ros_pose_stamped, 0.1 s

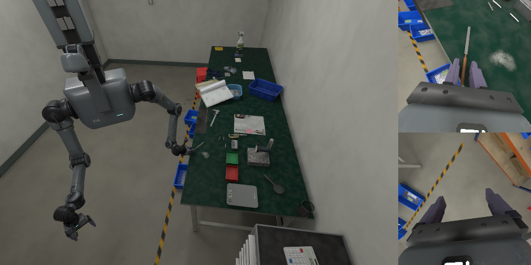R 512 -301 189, 9 4 -99, 37 -93 0, 94. L 71 512 23, -30 72 -63, 92 39 0, 27. Base. Camera 1091 177 1346, -65 26 -72, 38 92 -1
right_pose: {position: {x: 0.5115, y: -0.3013, z: 0.1889}, orientation: {x: -0.980, y: -0.190, z: -0.050, w: 0.009}}
right_gripper: {position: 0.0940}
left_pose: {position: {x: 0.0709, y: 0.5120, z: 0.0235}, orientation: {x: -0.497, y: -0.753, z: -0.238, w: 0.359}}
left_gripper: {position: 0.0265}
base: {forward: 0.0000, left: 0.0000, turn_left: 0.000}

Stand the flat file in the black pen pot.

right_pose: {position: {x: 0.5115, y: -0.3013, z: 0.1887}, orientation: {x: -0.980, y: -0.190, z: -0.050, w: 0.009}}
left_pose: {position: {x: 0.0714, y: 0.5105, z: 0.0195}, orientation: {x: -0.500, y: -0.750, z: -0.240, w: 0.361}}
